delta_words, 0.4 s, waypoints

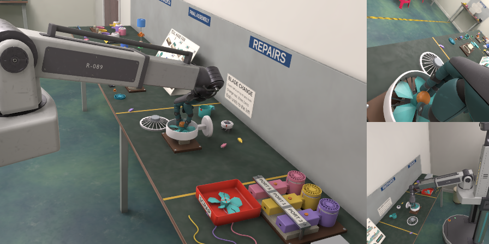R 39 626 1273, 0 100 -2, -71 1 71, 16, tips 14 29 122, 24 60 122, 6 60 122, -8 28 65, -16 31 57. Base. Camera 712, 3 44 90, 100 -7 0

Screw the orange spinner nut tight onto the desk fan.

R right 2 cw 50 tipright 1 close 15t503515496i499493498m500494497r500500498l501500501 B500500500
